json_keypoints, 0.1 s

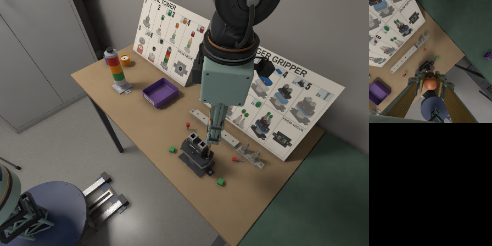R 690 -549 239, -2 0 -100, -79 -61 1, 31. Base. Camera 428 -722 687, 40 44 -80, 73 -69 -1
{"arm": {"points": [691.6, -548.7, 359.1, 709.9, -533.3, 238.7, 669.5, -564.6, 239.4]}, "base": [0.0, 0.0, 0.000]}

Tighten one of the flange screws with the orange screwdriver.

{"arm": {"points": [690.3, -549.9, 357.1, 698.0, -546.6, 236.9, 678.8, -552.4, 237.2]}, "base": [-0.1, -0.1, 0.000]}
